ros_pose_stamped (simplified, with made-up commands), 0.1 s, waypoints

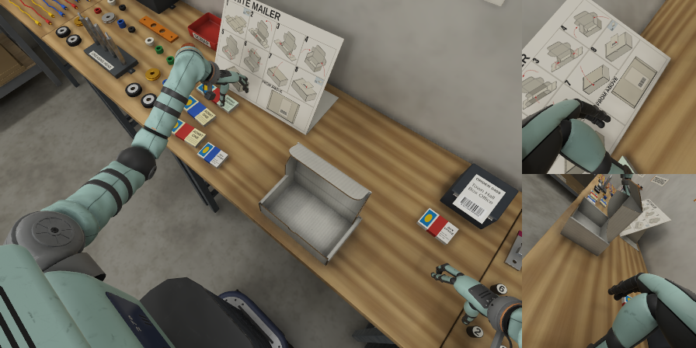R 530 -329 952, -1 0 -100, 44 90 0, 81, tips 13 -11 103, 18 87 105, 3 89 106. L 617 427 951, 0 0 -100, -99 17 0, 77, tips 13 5 105, 18 -84 105, 3 -84 105. Base. Camera 238 -137 1678, 29 38 -88, 69 -72 -8
right_pose: {position: {x: 0.5297, y: -0.3293, z: 0.9521}, orientation: {x: -0.226, y: -0.974, z: 0.001, w: 0.004}}
right_gripper: {position: 0.0806}
right_thumb: {thumb_x: 0.0126, thumb_y: -0.0107, thumb_z: 0.1029}
right_index: {index_x: 0.0177, index_y: 0.0869, index_z: 0.1050}
right_middle: {middle_x: 0.0029, middle_y: 0.0891, middle_z: 0.1056}
left_pose: {position: {x: 0.6169, y: 0.4270, z: 0.9507}, orientation: {x: 0.646, y: -0.763, z: -0.002, w: 0.001}}
left_gripper: {position: 0.0767}
left_thumb: {thumb_x: 0.0126, thumb_y: 0.0054, thumb_z: 0.1046}
left_index: {index_x: 0.0176, index_y: -0.0836, index_z: 0.1053}
left_middle: {middle_x: 0.0035, middle_y: -0.0843, middle_z: 0.1049}
base: {forward: 0.0000, left: 0.0000, turn_left: 0.000}

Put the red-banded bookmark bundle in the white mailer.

right_pose: {position: {x: 0.5467, y: -0.3583, z: 0.9528}, orientation: {x: -0.125, y: -0.992, z: 0.001, w: 0.005}}
right_thumb: {thumb_x: 0.0126, thumb_y: -0.0108, thumb_z: 0.1029}
right_index: {index_x: 0.0178, index_y: 0.0893, index_z: 0.1040}
right_middle: {middle_x: 0.0030, middle_y: 0.0894, middle_z: 0.1055}
left_pose: {position: {x: 0.6168, y: 0.4276, z: 0.9502}, orientation: {x: 0.644, y: -0.765, z: 0.002, w: 0.000}}
left_gripper: {position: 0.0771}
left_thumb: {thumb_x: 0.0130, thumb_y: 0.0054, thumb_z: 0.1039}
left_index: {index_x: 0.0176, index_y: -0.0832, index_z: 0.1052}
left_middle: {middle_x: 0.0030, middle_y: -0.0849, middle_z: 0.1050}
base: {forward: 0.0002, left: 0.0000, turn_left: 0.000}
